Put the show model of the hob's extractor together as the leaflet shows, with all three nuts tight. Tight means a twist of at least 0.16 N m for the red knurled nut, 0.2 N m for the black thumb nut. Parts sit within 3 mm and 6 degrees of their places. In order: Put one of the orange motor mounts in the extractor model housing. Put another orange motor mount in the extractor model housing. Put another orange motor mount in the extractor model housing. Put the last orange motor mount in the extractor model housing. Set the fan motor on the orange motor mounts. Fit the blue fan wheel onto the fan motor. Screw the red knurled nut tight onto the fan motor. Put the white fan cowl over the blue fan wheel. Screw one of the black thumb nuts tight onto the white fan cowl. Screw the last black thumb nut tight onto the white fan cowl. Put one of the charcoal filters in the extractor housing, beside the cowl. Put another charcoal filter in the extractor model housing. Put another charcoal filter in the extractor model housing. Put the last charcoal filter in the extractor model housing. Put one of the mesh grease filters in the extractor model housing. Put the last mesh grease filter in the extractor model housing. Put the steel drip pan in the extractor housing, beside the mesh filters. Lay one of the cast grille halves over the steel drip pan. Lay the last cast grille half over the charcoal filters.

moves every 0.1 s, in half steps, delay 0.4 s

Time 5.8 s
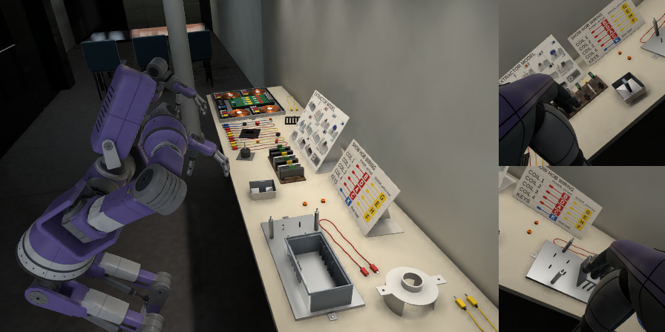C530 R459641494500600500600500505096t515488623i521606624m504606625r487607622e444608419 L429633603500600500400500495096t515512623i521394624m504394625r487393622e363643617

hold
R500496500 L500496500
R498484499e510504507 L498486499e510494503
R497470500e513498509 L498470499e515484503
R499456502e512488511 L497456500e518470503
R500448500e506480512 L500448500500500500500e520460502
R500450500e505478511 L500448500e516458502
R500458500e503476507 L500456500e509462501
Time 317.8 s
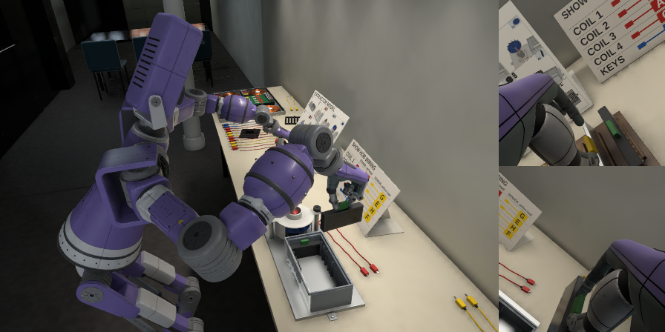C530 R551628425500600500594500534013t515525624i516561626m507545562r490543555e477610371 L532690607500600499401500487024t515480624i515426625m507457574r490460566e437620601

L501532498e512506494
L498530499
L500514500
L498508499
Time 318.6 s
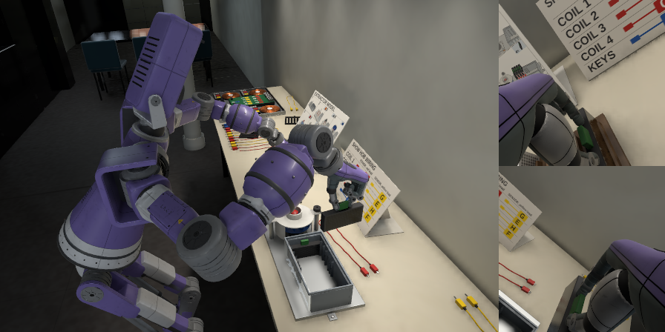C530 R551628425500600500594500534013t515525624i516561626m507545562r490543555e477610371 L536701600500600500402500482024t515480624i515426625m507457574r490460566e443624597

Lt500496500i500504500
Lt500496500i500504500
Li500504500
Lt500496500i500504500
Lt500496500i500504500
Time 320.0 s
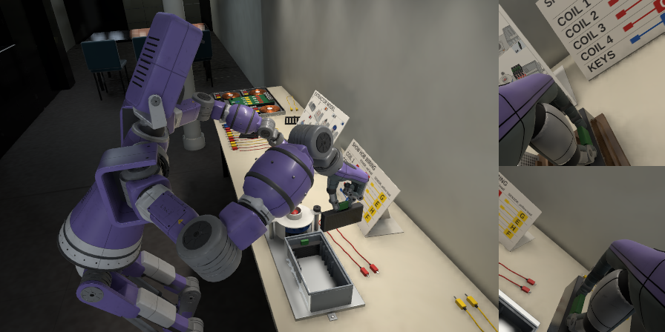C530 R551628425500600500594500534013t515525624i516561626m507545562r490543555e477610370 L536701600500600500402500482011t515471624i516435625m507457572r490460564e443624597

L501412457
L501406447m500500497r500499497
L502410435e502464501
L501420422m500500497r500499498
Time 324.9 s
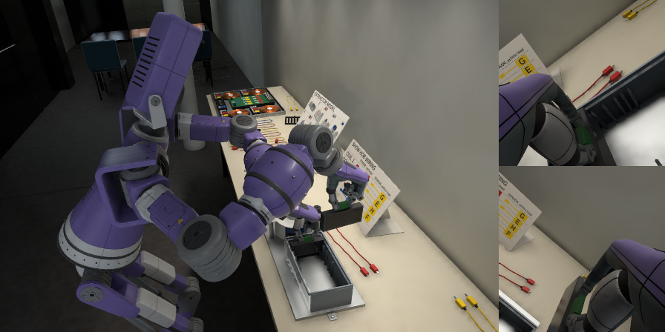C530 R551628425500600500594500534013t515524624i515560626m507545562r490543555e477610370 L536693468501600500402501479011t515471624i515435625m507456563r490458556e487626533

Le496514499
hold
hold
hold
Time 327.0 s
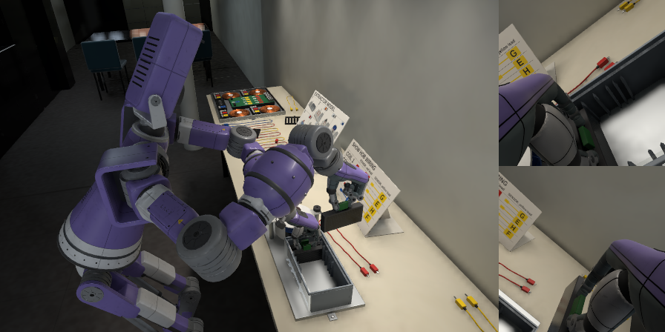C530 R551628425500600500594500534013t515524624i516560626m507545562r490543555e477610370 L535698468501600500402501479022t515478624i515427625m507456563r490458556e485635533

R474578567500508500500 L487438591499504502500i500499501m500500505e476460593
R473580572500508500500 L487434591500504503500m500500502r500500503e469460588
R472584574500508500500 L487432591502504501500m500500502e463458587
R473580572500506500500 L489434588502504501500e459460579
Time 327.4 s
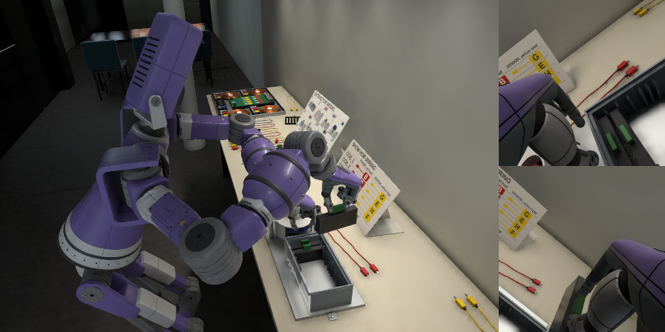C530 R548636432500600500595500532013t514524624i516560626m507545562r490543555e478611371 L533687481501600500402501480022t515478625i515428625m506456570r490459562e485629546

R472584571502506501500 L488434590500504500500e452460578
R473582572502506501500 L487434591499504502500e444462578
R476584561500506500500 L485436590e441464573
R480580552500506500500 L486436593502504501500e436466565
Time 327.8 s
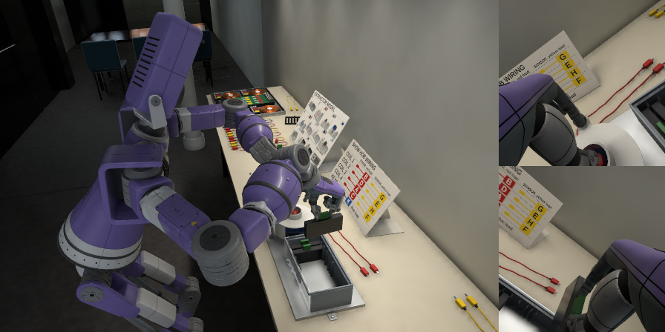C530 R543652446500600500596500526013t514524624i516560626m507545562r490543555e481616374 L531673500501600500401501483022t515478625i515427626m506457574r490460566e479621564

R488562531 L487438591
R495546514501504498500 L488440592500504500500
R499528502500502500500 L486442593
L486440596499504502500
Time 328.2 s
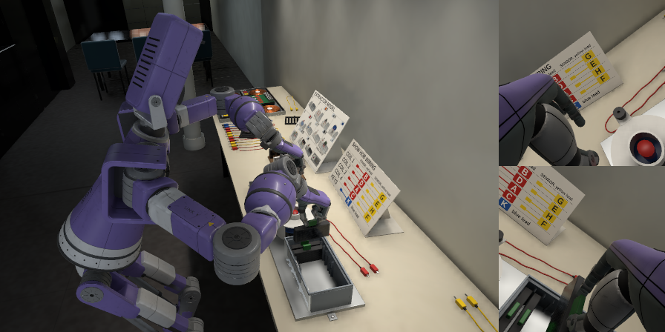C530 R538669459500600500597500522013t514524624i516560626m507545562r490543555e488624381 L528660518501600499401501486022t515478625i515427626m506457574r490460566e468613580

L486442596
L487444598502504501500
L486446596
L486446596500504500500e444486524
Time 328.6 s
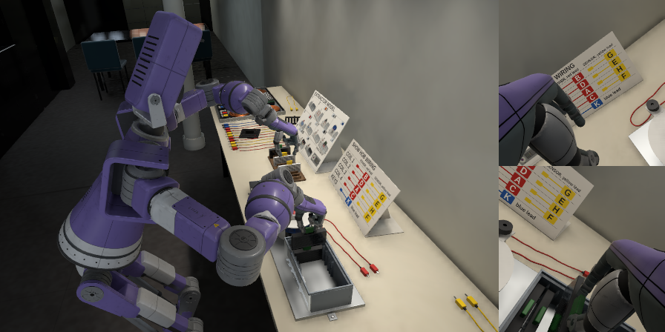C530 R537677462500600500598500520013t514524624i516560626m507545562r490543555e489628385 L525648537501600499401501488022t515478625i515427626m506457574r490460566e454608592

L486446596e447488516
L486444596500502500500e456490513
L487456591502504501500e463498511
R500498500 L487468584e470498508
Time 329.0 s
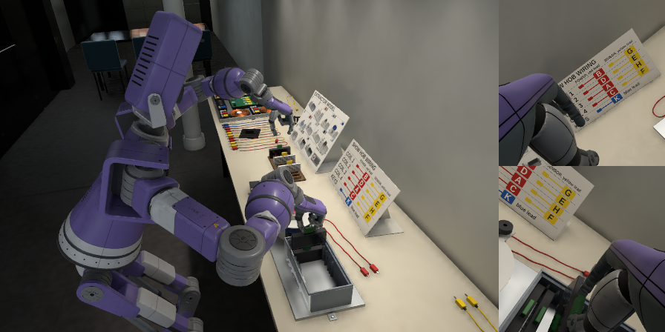C530 R537677462500600500598500521013t514524624i516560626m507545562r490543555e489628385 L522636557500600500400500491022t515478625i515427626m506457574r490460566e441606599

L491498555500502500500e477502505
L496518527500502500500
L500520507
L502510501
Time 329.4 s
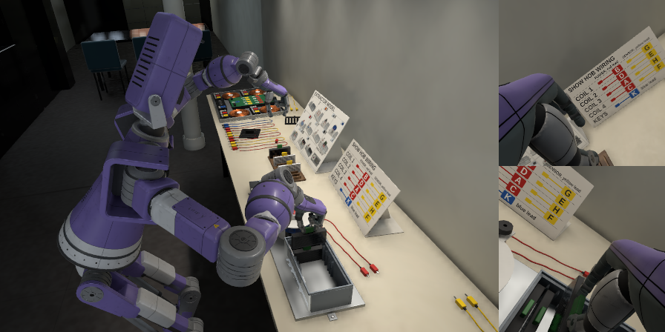C530 R537677462500600500598500521013t514524624i516560626m507545562r490543555e489628385 L520626576500600500400500494022t515478625i515427626m506457574r490460566e431604602

hold
hold
R502506501501504498500t502512497i502489496
R506516502503508500500
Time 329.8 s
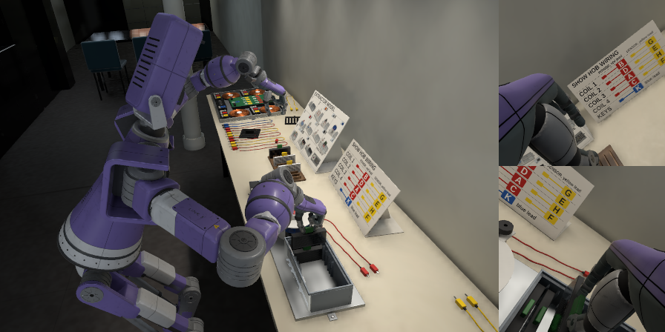C530 R537677462500600500598500521013t514524624i516560626m507545562r490543555e489629385 L519628581500600500400500495022t515478625i515427626m506457574r490460566e428605603

R503530502503508500500
R502536501
R500534500
R501526498
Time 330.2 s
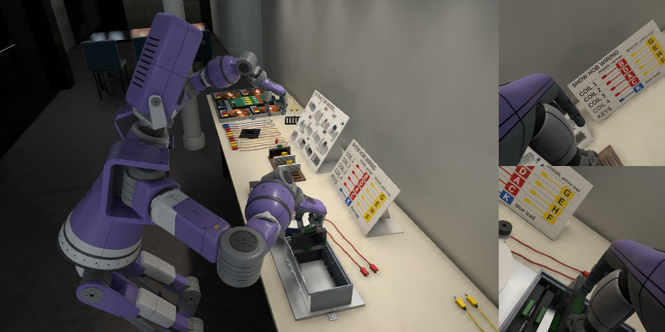C530 R537678463500600501598500519013t515525624i516560625m507545562r490543555e490629385 L519628581500600500400500495022t515478625i515427626m506457574r490460566e428605603

R500518500
R500516500
R500510500
R500504500
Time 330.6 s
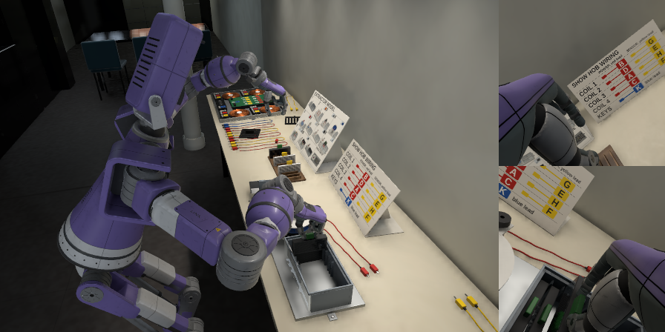C530 R538685463500600502599500516013t515525624i516561625m507545562r490543555e489632386 L519628581500600500400500495022t515478625i515427626m506457574r490460566e428605603

hold
hold
R500516500
R500532500e499506502
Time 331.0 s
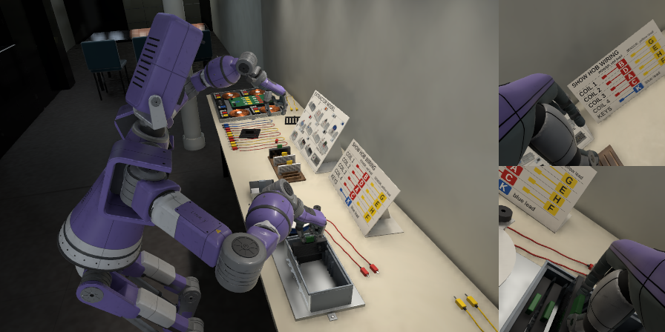C530 R538687463500600502599499516013t515525624i516561625m507545562r490543555e489634386 L519628581500600500400500495022t515478625i515427626m506457574r490460566e428605603

R500544500
R500544500
R499542502
R500532500
R500522500
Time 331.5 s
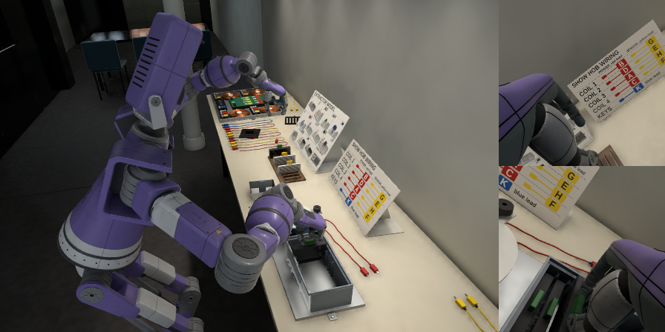C530 R538692463500600502599500516013t515525624i516561625m507545562r490543555e489635386 L519628581500600500400500495022t515478625i515427626m506457574r490460566e428605603

R500514500
R500508500
hold
hold
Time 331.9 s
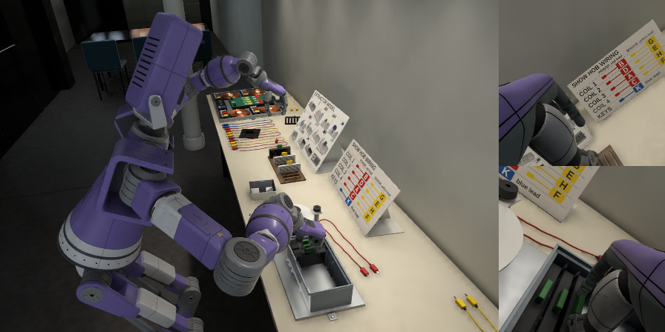C530 R538699463500600502599500516013t515525624i516561625m507545562r490543555e488638387 L519628581500600500400500495022t515478625i515427626m506457574r490460566e428605603

Rt501506499i500495499 L500500500
Rt499500500i500499500
Rt500499500i500501500
Rt500498500i500501500
Rt501498500i500502500
Rt501497500i500503500
Rt501494500i500513500m500499504r500498504
Rt500496500i500514499r500497506
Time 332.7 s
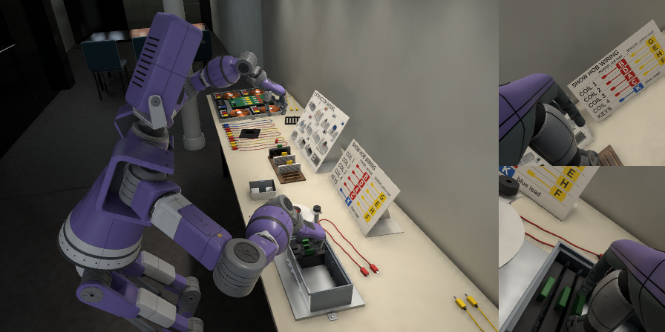C530 R538700463500600502599499516016t514523624i516562626m507545562r490543555e488639387 L519628581500600500400500495022t515478625i515427626m506457574r490460566e428605603

Rt500499500i499514499m500499509r500498508
hold
R500492500i500499501m500500506r500500504
R502474501i500496501
R506452512500504500500t500501501i500496501
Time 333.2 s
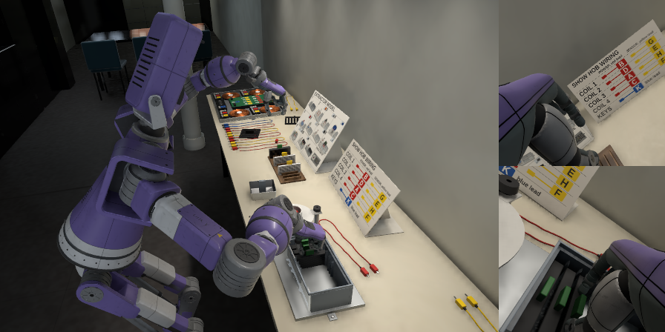C530 R538700463500600502599499516025t515518624i516572625m507544565r490541559e488639387 L519628581500600500400500495022t515478625i515427626m506457574r490460566e428605603

R514436529499512502500t500501500i500498500
R520430551499522502500i500499500m500500501e544480556
R529428567499528502500e555480581
R533434575499530502500e553482594
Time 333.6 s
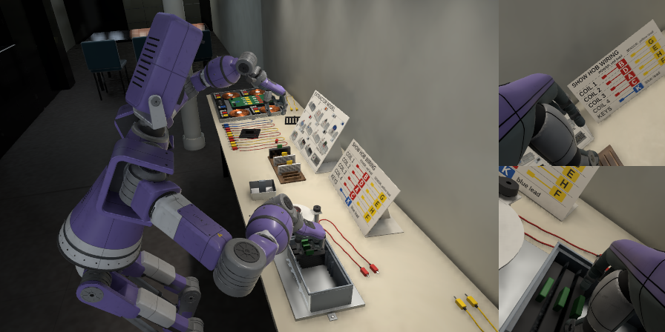C530 R538699463500600502599500516026t515519624i515576625m507543573r490540565e488638387 L519628581500600500400500495022t515478625i515427626m506457574r490460566e428605603

R535436579497528500500e550484606
R535446579498528499500e541480605
R529468570498528499500
R523488553498524499500
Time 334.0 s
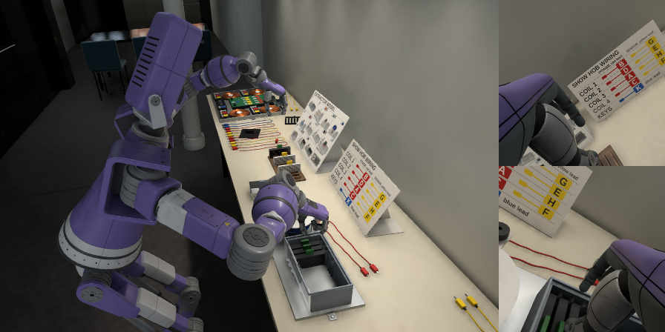C530 R542685471500600501600500503024t515520624i515574625m507543574r490540566e496635397 L519628581500600500400500495022t515478625i515427626m506457574r490460566e428605603

R514510529498516499500
R505520511500510500500
hold
R500504500
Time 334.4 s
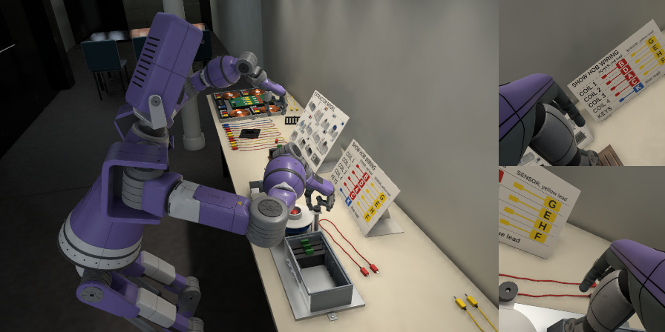C530 R548675487499600501599501483024t515520624i515574625m507543574r490540566e504631417 L519628581500600500400500495022t515478625i515427626m506457574r490460566e428605603

hold
hold
B502501504
B506504514
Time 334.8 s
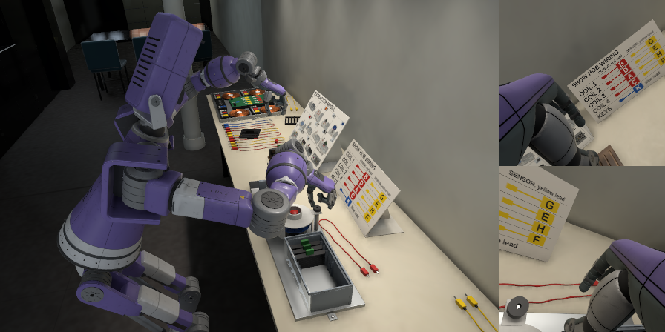C530 R550677491499600500597501474024t515520624i515574625m507543574r490540566e505632424 L519628581500600500400500495022t515478625i515427626m506457574r490460566e428605603

B513509530
B520515547
B526519559
B530523569
B532524573
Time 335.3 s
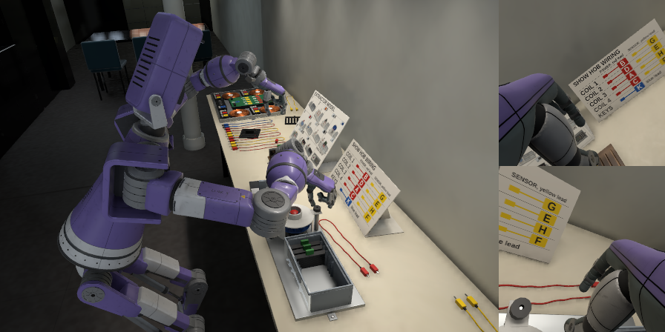C530 R551677495499600501597501477024t515520624i515574625m507543574r490540566e509633430 L517628585500600500400500492022t515478625i515427626m506457574r490460566e425605606

B532524575
B531523573
B528521566
B523517554
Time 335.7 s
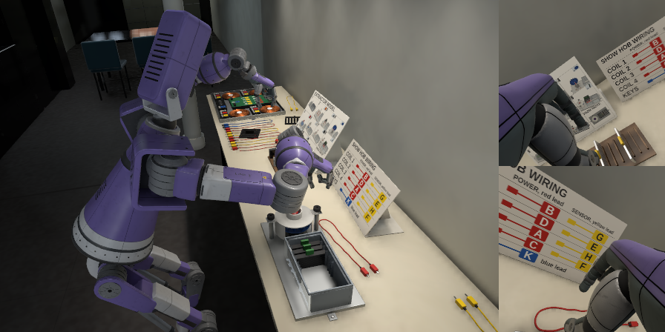C530 R554677525499600500600501491024t515520624i515574625m507543574r490540566e521633452 L508628609500600500402500478022t515478625i515427626m506457574r490460566e414605615

B517513540
B510507523
hold
hold
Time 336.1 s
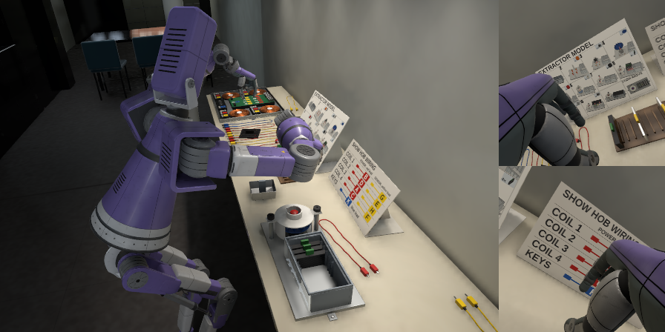C530 R551677568499600500599501512024t515520624i515574625m507543574r490540566e533632489 L489629641500600500409500459022t515478625i515427626m506457574r490460566e396605627

hold
hold
hold
hold
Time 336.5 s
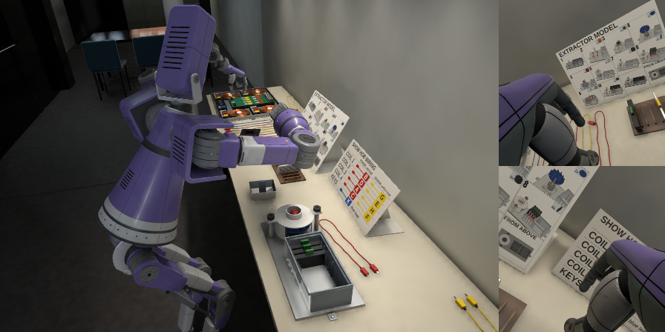C530 R547677584499600500598501520024t515520624i515574625m507543574r490540566e536632504 L479629652500600499413500451022t515478625i515427626m506457574r490460566e388605630

hold
R489502512
R478506528
R462512549
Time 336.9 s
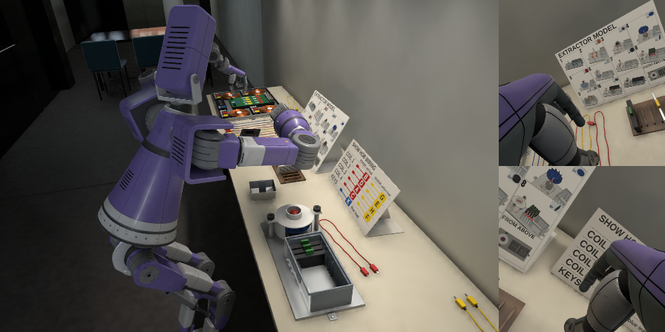C530 R547677583499600500598501519024t515520624i515574625m507543574r490540566e536632503 L480628651500600500412500452022t515478625i515427626m506457574r490460566e388605630

R450516563500502500500
R443518573
R442520574e451502576
R448530566501500498500e453504567
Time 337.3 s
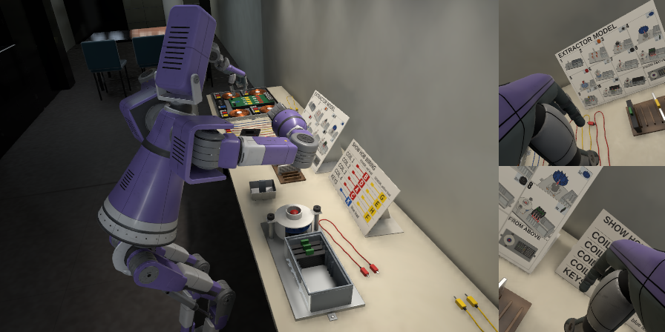C530 R545678587499600500598501519024t515520624i515574625m507543574r490540566e535633506 L480628651500600500412500452022t515478625i515427626m506457574r490460566e388605630

R457536553
R474538530501502498500
R488530514
R499520502
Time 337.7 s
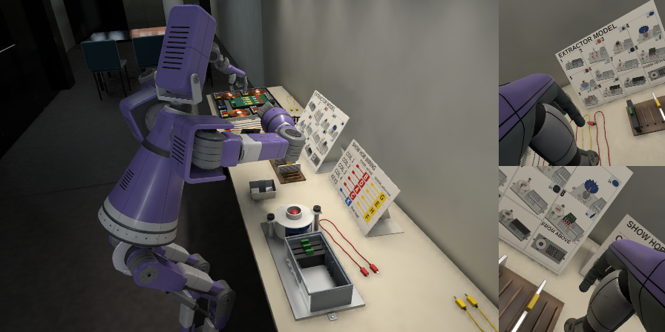C530 R532682603499600500598501518024t515520624i515574625m507543574r490540566e524635524 L480628651500600500412500452022t515478625i515427626m506457574r490460566e388605630

hold
hold
R500500500
R502502501
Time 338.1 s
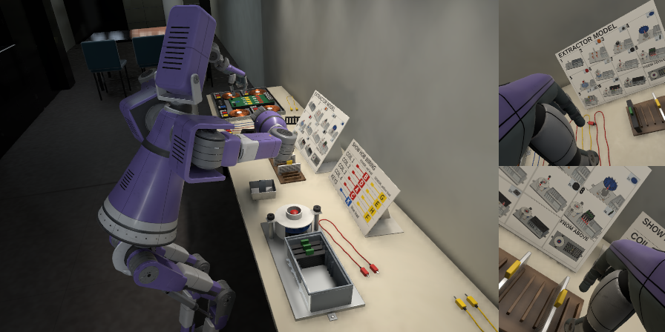C530 R529689607500600500598500517024t515520624i515574625m507543574r490540566e520637528 L480628651500600500412500452022t515478625i515427626m506457574r490460566e388605630

R509510509
R517518514500498500500
R522526518
R523532516
R515534510
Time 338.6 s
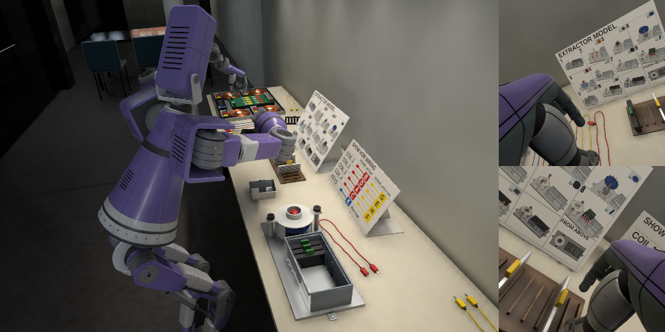C530 R529689607500600500598500517024t515520624i515574625m507543574r490540566e519638528 L480628651500600500412500452022t515478625i515427626m506457574r490460566e388605630

R507534505500500500500
R500530503
R500526500
R500516500
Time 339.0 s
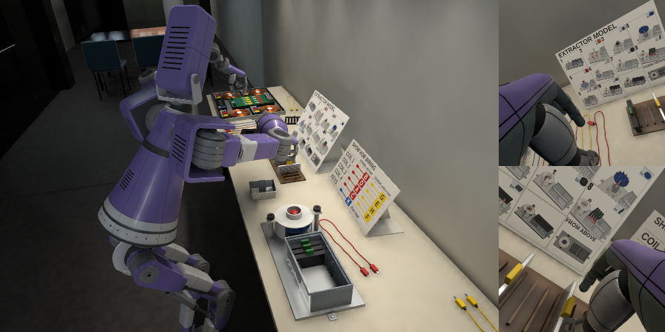C530 R534695610500600500598500518024t515520624i515574625m507543574r490540566e517639530 L480628651500600500412500452022t515478625i515427626m506457574r490460566e388605630

hold
hold
hold
Rt500504500i500495500 Lt500502500i500499500
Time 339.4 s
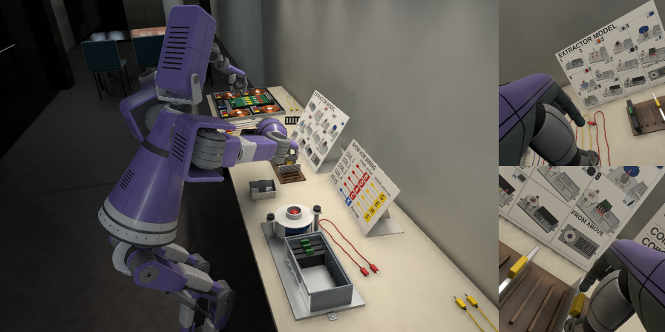C530 R534701611500600500598500518024t515520624i515574625m507543574r490540566e515642531 L480628651500600500412500452022t515478625i515427626m506457574r490460566e388605630

hold
Rt500504500i500495500
Rt500504500i500495500
Ri500495500
Rt500504500i500495500
Rt500504500i500494500
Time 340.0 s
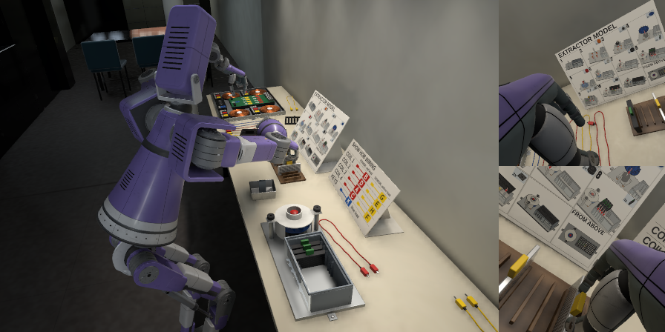C530 R534701611500600500598500518020t515522624i515571625m507543574r490540566e514642531 L480628651500600500412500452023t515480625i515426626m506457574r490460566e388605630

Rt500499500i500498500
Rt500504499i501495498m500500499
Rt500509498i501491497m500500497r500500498
Rt501513497i502489497r500500497
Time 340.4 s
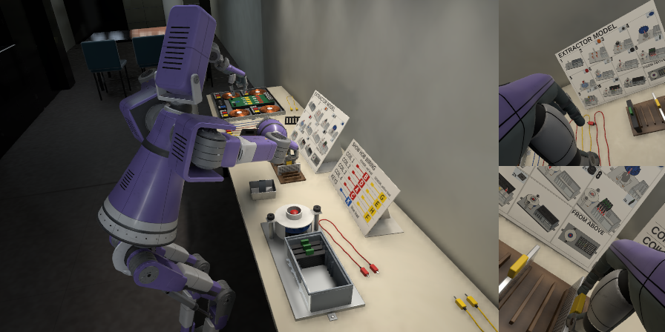C530 R534701611500600500598500518013t515526624i515565626m507543574r490540566e514642531 L480628651500600500412500452024t515480625i515426626m506457574r490460566e388605630

Rt501512497m500500497r500500497
R500490500t501512497i502489497m500500497r500500497 L506508502500502500500
R501470498m500500497r500500497 L518524503500504500500
R509452484500496500500m500500497e531476480 L534544504500508500500
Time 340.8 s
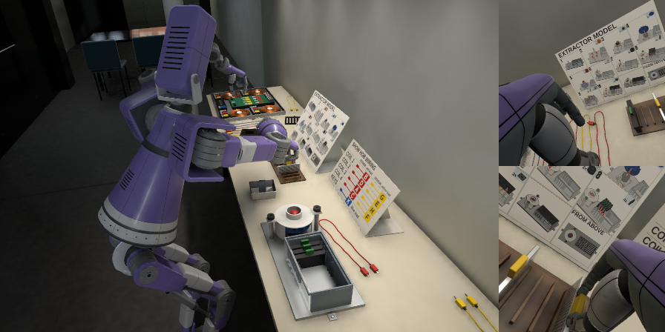C530 R534701611500600500598500518012t515526624i515563625m507544573r490540565e514642531 L480628651500600500412500452024t515480625i515426626m506457574r490460566e388605630

R521444461500492500500m500500497r500501497e555474453 L548566505500510500500
R532438437500488500500e570474429 L560580506500514500500
R539434425499486502500m500500497r500501497e571476418 L564586506500514500500
R538430422499484502500e564470413 L566586507501514498500
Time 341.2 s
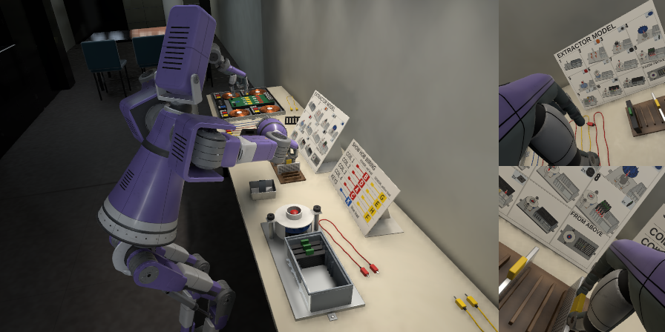C530 R534697611500600500598500518011t515527624i516563626m507544569r490541560e517640530 L482631651500600500412500453024t515480625i515426626m506457574r490460566e390606631

R536430425499484502500e555468416 L565588509501514498500
R536424425500484500500m500501498r500501499e547464416 L565590509501514498500
R538426426497484500500e540464416 L566590507501514498500
R539428425497484500500e533464418 L566586507501512498500
